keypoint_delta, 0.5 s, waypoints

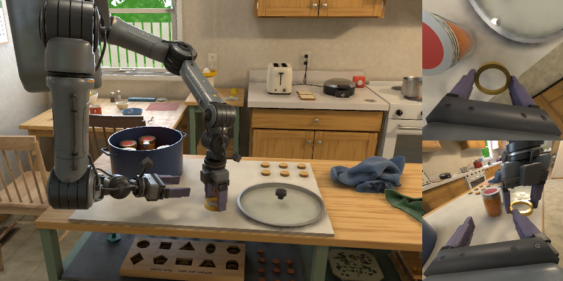R -102 567 1113, 89 20 41, 42 0 -91, 85. L 12 601 1070, 0 100 0, 45 -1 -89, 73. Base. Camera 665, 0 34 94, 100 0 0

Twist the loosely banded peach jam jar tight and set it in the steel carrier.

R545510521499501500500501500 L503419531539499566462499432 B500500500
